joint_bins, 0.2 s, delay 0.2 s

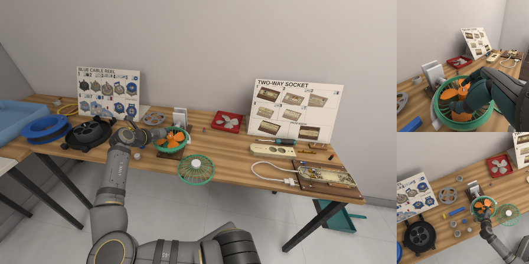R joints -70 84 -102 90 41 59 113, 584 11 130, 71 -24 -66, -31 -95 2, 29, tips 13 11 104, 12 68 105, 5 37 60. Torso joints 420. Base. Camera 15 120 601, 68 -35 -64, -46 -89 0

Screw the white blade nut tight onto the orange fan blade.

120 136 132 121 130 128 143 92 128 128 128 128 128 128 128 128 128 128 128 128 128
